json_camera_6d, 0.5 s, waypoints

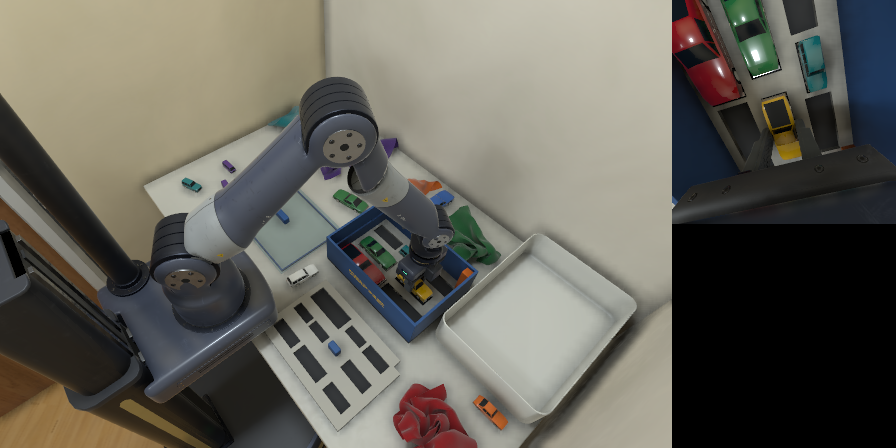R 192 140 956, 0 61 80, 78 -50 38, 34. Base. Camera 1690, -1 -60 -80
{"arm": {"position": [0.192, 0.140, 0.956], "rotation": [-0.630, -0.617, 0.473, 0.777, -0.503, 0.379], "gripper": 0.034}, "base": [0.000, 0.000, 0.000]}

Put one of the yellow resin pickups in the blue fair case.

{"arm": {"position": [0.191, 0.145, 0.963], "rotation": [-0.630, -0.617, 0.473, 0.777, -0.502, 0.379], "gripper": 0.028}, "base": [0.000, 0.000, 0.000]}
